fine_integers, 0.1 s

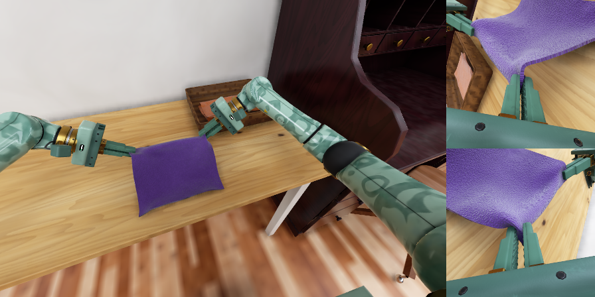R 610 -59 892, -5 82 -57, 20 57 80, 9. L 589 167 890, 5 -82 -57, -27 54 -80, 4. Base. Head -14 46. Camera 206 -20 1238, 68 -17 -72, -25 -97 0
60997,-5856,89213,-2304,-26588,-13842,887,58898,16704,88998,4052,-26830,14092,440,0,0,0,-2500,7988

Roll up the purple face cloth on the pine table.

60947,-5914,89180,-5778,-25054,-12922,507,58819,16739,89061,7415,-25024,13237,0,-16,-4,-1,-2476,7988
